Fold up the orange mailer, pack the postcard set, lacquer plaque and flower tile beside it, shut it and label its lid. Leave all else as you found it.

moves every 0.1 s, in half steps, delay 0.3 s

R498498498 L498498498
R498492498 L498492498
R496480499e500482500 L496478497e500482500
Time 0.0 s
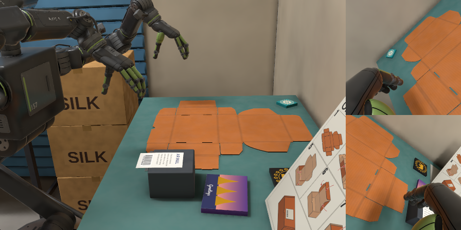C522 R463579499499600500597501477096t515488623i521606624m504606625r487607622l472604602e400523437 L497575591500600501403500523096t515512623i521394624m504394625r487393622l472396602e439570649

R496462499e500464500 L496460499e500464500
R498450498e498456500 L498450500e500456500
R498450498e498458500 L498450498e502456498
R498456498e500460500 L496454497e502458498
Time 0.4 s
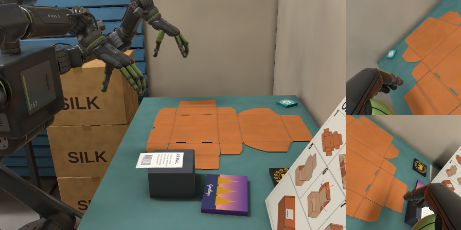C522 R462574499499600500597501477096t515488623i521606624m504606625r487607622l472604602e400519437 L497571591500600500403500523096t515512623i521394624m504394625r487393622l472396602e439566648

R496466497e502462498 L496466497e497464504
R496484499e502474498 L498482500e495478505
L498494500
hold
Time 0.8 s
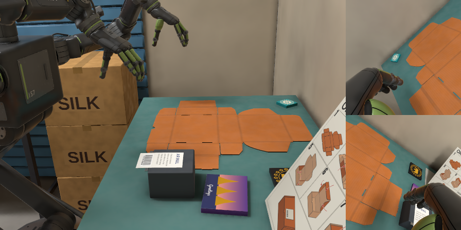C522 R463564499499600500597501477096t515488623i521606624m504606625r487607622l472604602e400510437 L497561591500600500403500523096t515512623i521394624m504394625r487393622l472396602e440557648

hold
hold
R535514487499498494500t500504501i500496501m500495500r500495500l500497502 L538510483t500496501i500504501m500505500r500505500l500503502
R574530476498496489500 L579524469
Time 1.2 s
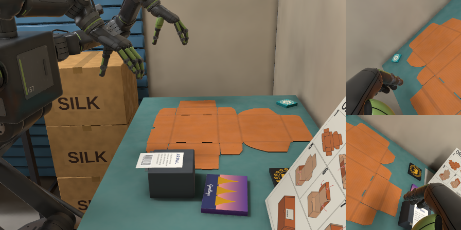C522 R463565499499600500597501477096t515488623i521606624m504606625r487607622l472604602e400509437 L497561592500600500403500523096t515512623i521394624m504394625r487393622l472396602e439556649

R591542471498496487500t500504501i500493501m500495500r500495500l500497502 L597536464500500498500t500496501i500507501m500505500r500505500l500503502
R591540473499496485500t500507500i500494500m500495500r500495500l500496502e534530503 L593540471499498494500t500493500i500506500m500505500r500505500l500504502
R586538476499494485500t500506500i500495500m500495500r500495500e532530504 L584550488499494485500i500505500m500505500r500505500
R584536476499494485500t500505500i500496500m500495500r500495500l500497501e534534505 L575558504496492479500t500495500i500504500m500505500r500505500l500503501
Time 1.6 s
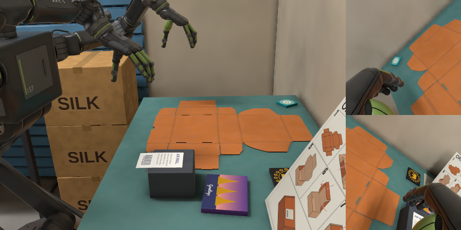C522 R476571495505600499598495480094t515492624i521600626m504601625r488601622l472601604e406514436 L511566587500600500403500523094t515508624i521400625m504399625r488398622l472399604e446558642

R585536474499496485500t500505500i500495500m500495500r500495500 L571568514495490475500t500495500i500505500m500505500r500505500
R589536475499496485500t500506500m500495500r500495500l500499501 L570572520496488471500t500494500m500505500r500505500l500501501
R589538475499496485500t500505500i500496500m500495500r500495500l501490503 L568576519496490471500t500494500i500504500m500505500r500505500l501510503
R589540473497494485500t500505500i500495500m500495500r500495500l501486503e538542516 L564576519495490473500t500495500i500505500m500505500r500505500l501514503e489538506
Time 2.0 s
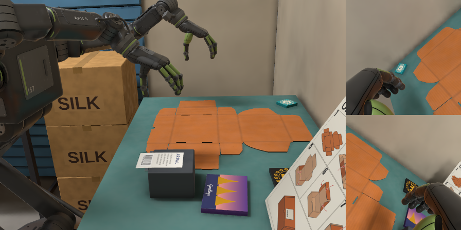C522 R496579490515599498597485483079t515499624i521593626m504595625r488595622l472597606e413521437 L529579586512599499402512517079t515501624i521407626m504405625r488405622l472403606e448564639

R589538473497494485500t500505500m500495500r500495500e537542519 L546582515494492478500t500495500m500505500r500505500e489536506
R587538474499496485500t500505500i500496500m500495500r500495500l500493501e538546524 L524588511495494483500t500495500i500505500m500505500r500505500l500507501
R582540475499496485500t500505500i500495500m500495500r500495500l500494500 L501596506t500495500i500505500m500505500r500505500l500506500
R574544476499496485500t500505500m500495500r500495500l500494500 L485594503t500495500i500505500m500505500r500505500l500506500
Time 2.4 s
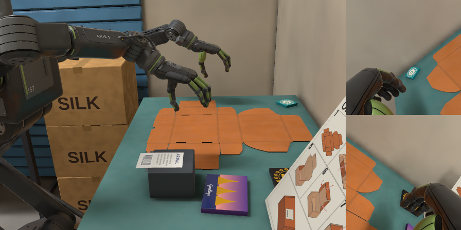C522 R516588485524597497596476488067t515506624i521587625m504588625r488588622l473584609e421531441 L543597590530595497405530510066t515493624i521413625m504412625r488411621l473416609e446573641

R552556482498496489500t500505500i500495500m500495500r500495500l500495500 L485558501t500495500i500505500m500505500r500505500l500505500
R531570490500498492500t500504500i500495500m500495500r500495500l500495500 Lt500496500i500505500m500505500r500505500l500505500
R505584495t500504500i500495500m500495500r500495500l500495500e513552505 Lt500496500i500505500m500505500r500505500l500505500
R488586500t500504500i500495500m500495500r500495500l500495500e508548500 Lt500496500i500505500m500505500r500505500l500505500
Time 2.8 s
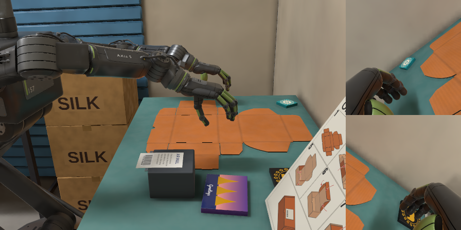C522 R532599480532595497594468491055t515512624i521582625m504582625r488582622l473577609e428542445 L542616592534594497406534509054t515487624i521419625m504418625r488418622l473423609e442580642

R487554502t500504500i500495500m500495500r500495500l500495500 Lt500496500i500505500m500505500r500505500l500505500
R494518499t500504500i500495500m500495500r500495500l500495500 Lt500496500i500505500m500505500r500505500l500505500
R496498499t500504500i500495500m500495500r500495500l500495500 Lt500496500i500505500m500505500r500505500l500505500
Rt500504500i500495500m500495500r500495500l500495500 Lt500496500i500505500m500505500r500505500l500505500
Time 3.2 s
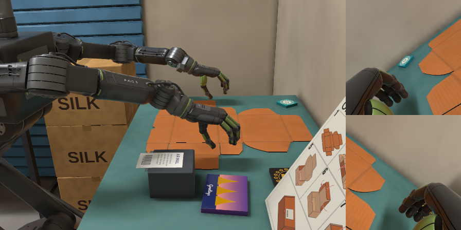C522 R532615480534594497594466491043t515517624i521575626m504576625r488576622l473570609e430552445 L542615591534594497406534509043t515483624i521425625m504424625r488424622l473430609e442580642

Rt500504500i500495500m500495500r500495500l500495500 Lt500496500i500505500m500505500r500505500l500505500
Rt500504500i500494500m500495500r500495500l500495500 L498498498t500496500i500505500m500505500r500505500l500505500
R496496497t500505500i500494500m500495500r500495500l500495500 L497496495t500496500i500506500m500505500r500505500l500505500
R497494495t500505500i500494500m500495500r500495500l500495500 Lt499495500i500506500m500505500r500505500l500505500
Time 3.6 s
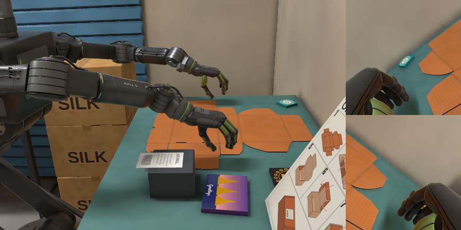C522 R532615480534594497594466491032t515522624i521569626m504569625r488569622l472564609e430552445 L542615592534594497406534509031t515478624i521432626m504431625r488431622l473436609e442580642

Rt500505500i500494500m500495500r500495500l500495500 Lt499495500i500506500m500505500r500505500l500505500
Rt500505500i500494500m500495500r500495500l500495500 Lt500495500i500506500m500505500r500505500l500505500
Rt500505500i500494500m500495500r500495500l500495500 Lt500495500i500506500m500505500r500505500l500505500
Rt500505500i500494500m500495500r500495500 Lt500495500i500506500m500505500r500505500l500503500
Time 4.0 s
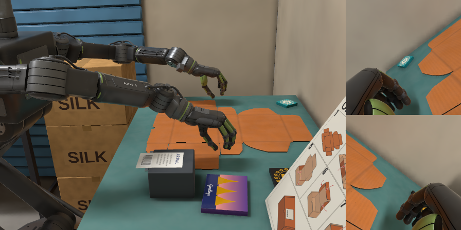C522 R532615480534594497594466491018t515528624i521560626m504562625r488562622l472557609e430552445 L542615591534594497406534509017t515472624i521440626m504438625r488438622l472443609e442580642

Rt499505500i500494500m500495500r500495500 Lt500495500i500506500m500505500r500505500
Rt499505500i500495500m500495500r500495500 L498496498t500495500i500505500m500505500r500505500
R497498493t500505500i500496499m500495500r500495500 L501496494t500495500m500505500r500505500 B499501501
R499498485t500506500m500496500r500496500 L505496485t500495500m500504500r500504500 B497502503
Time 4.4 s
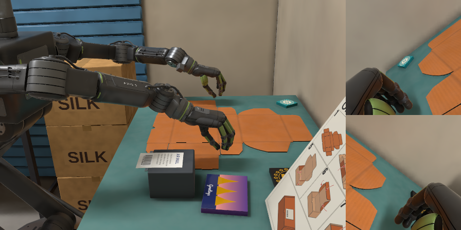C522 R532615480534594497594466491007t515534624i521554626m504556626r488556622l472553609e430552445 L542615591534594497406534509006t515466624i521446626m504444626r488443622l472447609e442580642

R500498478500502500500t500506500 L509496477500502500500t500495500 B496503505
R500498469500504500500t500503500 L512496470500504500500t500496500 B494504508
R501498462500504500500t501508497i500495499m500497499 L518498461500504498500t501492497i500505498m500503499 B492506510
R503496456500504500500t502518492i499489496m500495497 L519498453500504498500t501486495i499509497m500504498 B490507511
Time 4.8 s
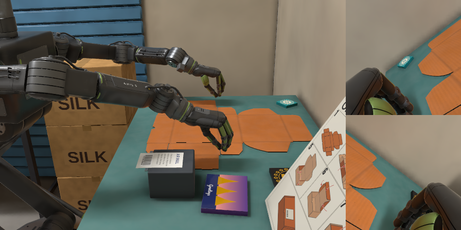C522 R532615479534594497594466491000t515540625i521551625m504551626r488551622l472552609e429552445 L542615591534594497406534509000t515460625i521449626m504449626r488449622l472447609e442581642

R504496450500506498500t503521491i499487495m500494497e496500491 L523496447500504500500t502482492i499511495m500505497 B489508512
R504498446500506498500t502512496i499492497m500497499 L525496444500506500500t502488495i499508496m500503498 B489508514
R505498444500506500500t501502499i499497499m501500500 L528496440500506500500t501498499i500503499m499500500e534496450 B488509515
R505498442500506500500t500500499i499498499m501500500 L528498438500506500500t501500499i500502499m500500501 B487509515
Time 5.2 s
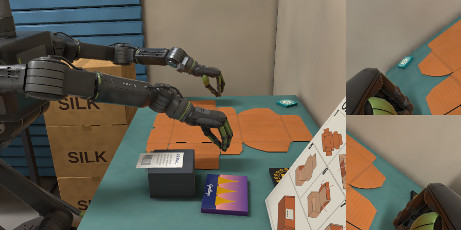C522 R532615479534594497594466491000t514544623i522550626m504549624r488551622l472552609e428552448 L542615591534594497406534508000t514457624i521449626m504451625r488449622l472447609e442582640

R505498442498506500500t500501499 L528494440500506498500 B487509514
R503496444500506500500 L526496442500506498500t500498499m501500500 B488508514
R503498445500506500500m499500500 L525496444 B489508514
R504500450500504500500 L523498447500504500500 B490508513
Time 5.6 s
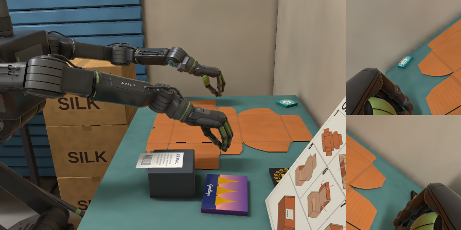C522 R532615480534594497593466491000t514541624i521551626m505550625r488551622l472552609e426553453 L543615591534594497406534509000t515459623i521449625m504451625r488449622l472447609e440582638

R504498458500504500500e498500498 L521496455500506500500 B491507511
R503498464500504500500e498498500 L517498465 B492506509
R501496472 L512496470500502498500 B493504507
R500498480500502500500 L509496477 B495503505
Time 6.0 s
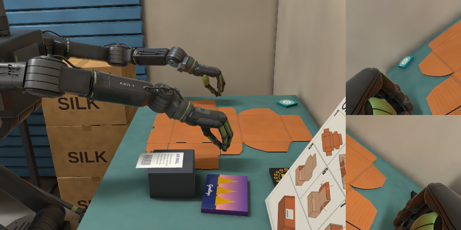C522 R532615479534594497594466491000t514541624i522551626m504550625r488551622l472552609e424553458 L543615591534594497406534509000t515459623i521449625m504450625r488449622l472447609e438581634

R498496487 L503496486 B498502503
R499498496t501503499
Lt501496500i499503499
hold
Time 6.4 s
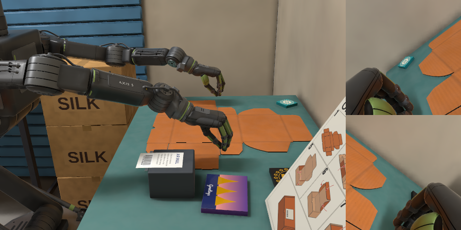C522 R532615480534594497594466492000t514541624i522551626m504550625r488551622l472552609e423553460 L542615591534594497407535508000t515459623i521449625m504450625r488449622l472447609e437581633

hold
Lt501497499i500504499
hold
Rt501504500i499497499 Li500504499
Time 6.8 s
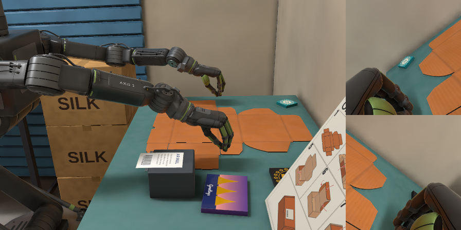C522 R533615480534594497594466492000t515541623i522551626m504550625r488551622l472552609e423553460 L543615591534594497406535508000t515458624i521448626m504450625r488449622l472447609e437581633

Li500503499
hold
Rt501503499
Rt501502499i500497499
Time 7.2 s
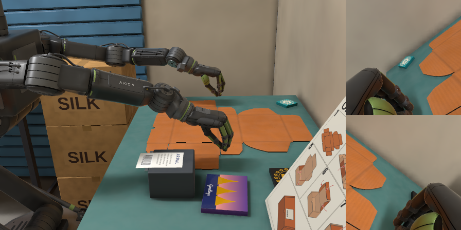C522 R533615480534594497594466491000t514542624i521551626m504550625r488551622l472552609e423553460 L543615591534594497406534508000t515458624i521449626m504450625r488449622l472447609e437581633

Lt500498499
hold
Le498520487
Le496534481
Le496536477
Rt501503499 Le497532475
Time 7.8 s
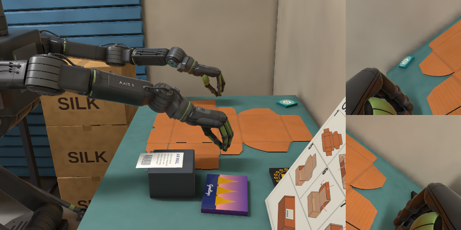C522 R533615480534594497594466492000t515542624i521552626m504550625r488551622l472552609e423553460 L543615591534594497406534508000t515459624i521449626m504450625r488449622l472447609e436583632

Lt501497500i499503499e496532471
Ri499496499 L498496502e496530469
Ri500497499 Lt501496499e496530467
Le497528465
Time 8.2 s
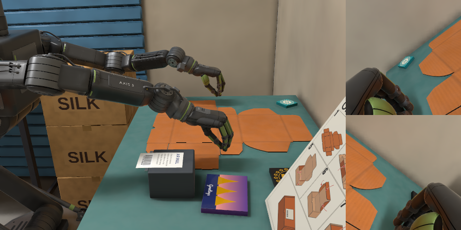C522 R533615480534594497594466492000t515542624i521552626m504550625r488551622l472552609e423553460 L543615591534594497406534508000t515459624i521449626m504450625r488449622l472447609e435590627

L498498500t501497499e497524463
Rt501503499 Li500503499e496520460
L498498502e497516463
Ri500500499 Le498508477
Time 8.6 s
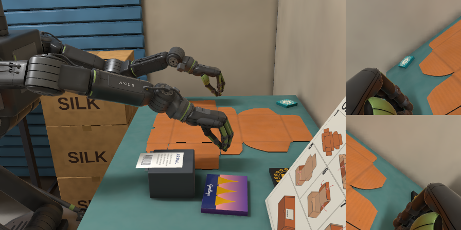C522 R533615480534594497594466491000t514541624i521549625m504550625r488551622l472552609e423553460 L543615591534594497406534508000t515458624i521448626m504450625r488449622l472447609e434597621

Rt501503499
Ri500501500
hold
Ri500501500
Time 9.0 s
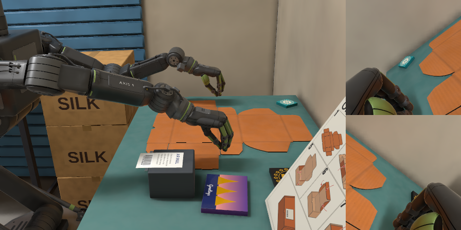C522 R533615480534594497594466491000t514540624i521549625m504550625r488551622l472552609e423553460 L543615591534594497406534508000t515458624i521448626m504450625r488449622l472447609e433599616

hold
Lt500498499
hold
Rt500504499
Re499522494
Rt501503499e496538487
Re494542487
Re496540491 Lt501497499e502500498
Re497540495
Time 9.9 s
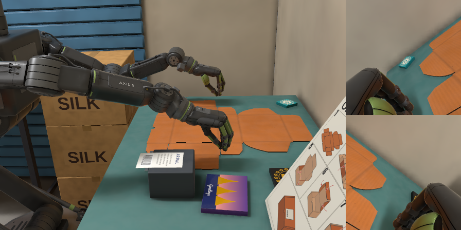C522 R533615480534594497594466491000t514540624i521549625m504550625r488551622l472552609e423557458 L543615591534594497406534508000t515459624i521449626m504450625r488449622l472447609e433599616

Re496540497
Re496540499 Lt501497499
Rt501504498e499542504
Re499540506
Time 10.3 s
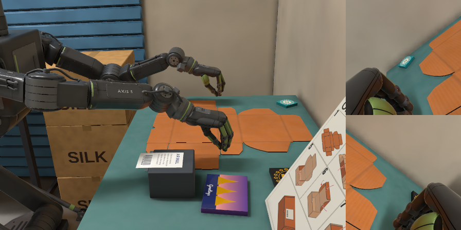C522 R532615480534594497594466491000t514540624i521549625m504550625r488551622l472552609e421565456 L543615591534594497406534508000t515459624i521449626m504450625r488449622l472447609e433599616

R498498502e498538508
Re498538510
Rt501503499e500538512
Ri501502500e499540516
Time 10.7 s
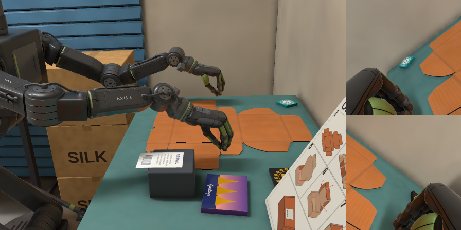C522 R532615480534594498594466491000t514540623i521549625m504550625r488551622l472552609e420574456 L543615591534594497406534508000t515459624i521449626m504450625r488449622l472447609e433599616

Re500538518
Re500534520
R498498500i500502500
hold
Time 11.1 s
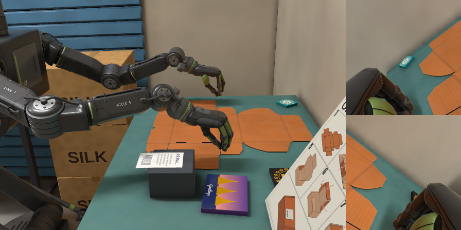C522 R532615480534594498594466491000t514539623i522548625m504550625r488551622l472552609e420582459 L543615591534594497406534508000t515459624i521449626m504450625r488449622l472447609e433599616

hold
hold
R500512502 L502514502
R502528502498500500500 L504528503
R503536505 L504536503
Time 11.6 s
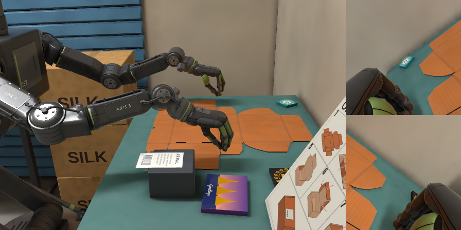C522 R532615479534594498594466491000t514539623i522548625m504550625r488551622l472552609e420584460 L543615591534594497406534508000t515459624i521449626m504450625r488449622l472447609e433599616

R503532505 L504532503t500497499
R500528502 L502528502
R498524502 L498522502
R498518500 L498518502
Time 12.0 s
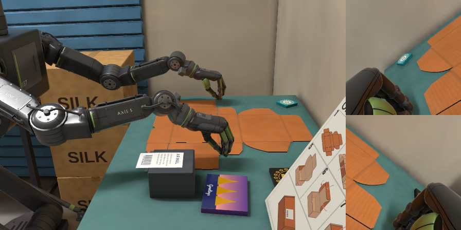C522 R534622480534594497594466492000t514539623i521548625m504550625r488551622l472552609e420587462 L544622592534594497406534508000t515459624i521449626m504450625r488449622l472447609e433600615

R498520500t501507498i500499499m501498499 L498516500
Rt502517492i500493496m501495497 L500516500t502488495i499509496m500504498
Rt504526486i499488493m501492495 Lt503478489i499515493m500507496
Rm500492496 Lt504474486i499517492m500508495
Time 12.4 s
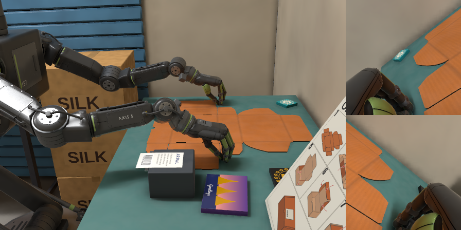C522 R533625480535594497593465492000t513541623i522549625m504550625r488551622l472552609e420589463 L544625592535594497407535508000t515457623i521448626m504450625r488449622l472447609e432601615

Rt504522489i496493496
R494512499m501493497 L496510501500500502500t504479489
R480510498t503513494i496494497 L481508504m502506497
R465508499i496493496 L466506506t506478489
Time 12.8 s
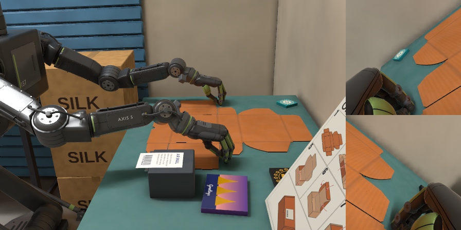C522 R534626481535594497593465492000t515551618i524544622m503549624r488551622l472552609e420589464 L544626592535594497407535509000t513452621i520449625m503451624r488449622l472447609e432601614

R459508502i496492496 L460506504t507478489i503519492m502508497
R461508503t502510495i495490496m500492497r500496500l500498500 L462506505
R457508502t501506498i495493497m500493498l500496500 L458508506
R451508503t500498502i496495498m500496499 L452508507m500510495
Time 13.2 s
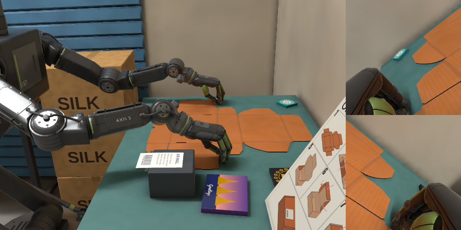C522 R530626481535594497593465492000t516557617i525545623m505549624r488551622l472552609e416591459 L540626592535594497407535509000t512452621i516447626m504449625r488449622l472447609e429606617

R442510503t500491505i499498498m501498500 L444508507
R438510506t500486506i500500498m501499500 L438508506t504483491i499516493m500508496
R431510507t499486506i501500499m500499500 L433508507t503491495i500511496m500506498
R429510507t499486505 L429508509t502499499i502506498m500503499
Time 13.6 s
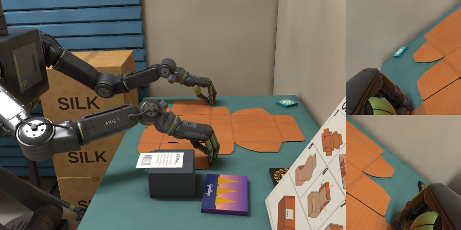C522 R521625481535594497593465492000t514557618i522548625m503549625r488547622l472549609e410594452 L531626593535593497407535509000t513451621i521448626m504448625r488449622l472447609e422613622

R427510506t498486505i501501501 L427508508t502506501i503502500m499501500
R425510506e456504465 L427508508
R425510506t498487504i501501501e458500465 L427508508t500505501
R427510508t497487504e459502470 L427510506t501495497i499507497m501504498
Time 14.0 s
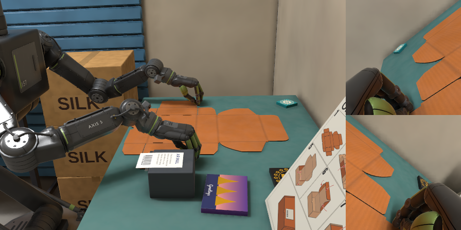C522 R507625483535593497593464492000t514556619i523548623m503550626r488547622l472548609e400597445 L517626594536593497407536508000t514452621i523449626m504448626r488449622l472447609e413620628

R431510507i501501501e460502474 L431510507t502484492i498513495m501507497
R436510506e461500478 L435510508t504480489i498514494m501509496
R440510507i501502501e467498481 L442508507t503486494m501508497r500504500l500504500
R446510506t496488504i502502501 L448510506t502495498i496507497m502507497
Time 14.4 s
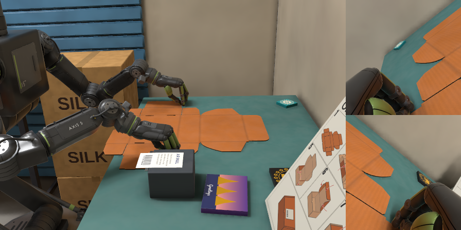C522 R492625484535593497593464492000t514555618i524547624m503549625r488547622l472548609e391597438 L502626595536593497407536508000t513453620i523450625m503448626r488449622l472447609e403626633

R456510506 L456510504t501504503i496502499m502504499
R467508504 L465508503t501508504i497500500m501502499
R485500501t496488503i501503501 L485498501t501508504i498502499
R500486500 L502484500i498503499
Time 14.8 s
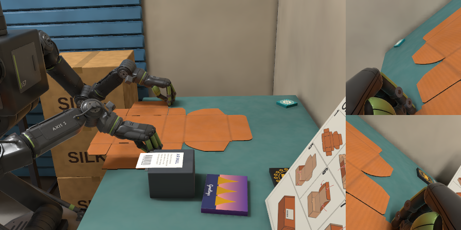C522 R480625485535593497593465492000t514554618i525547624m503549625r488547622l472548609e385597434 L491626597536593497407536508000t514445617i524455624m503450625r488452622l472451609e395628636

R508458500i502503501 L510458500t501510504i499502499m501502499
R508438500t495489504i502505502m500503501r500504500l501504500 L508440500t500510504i500498500m501501499r500496500l500496500
R504454501m500503501 L502454500
Lt499509503
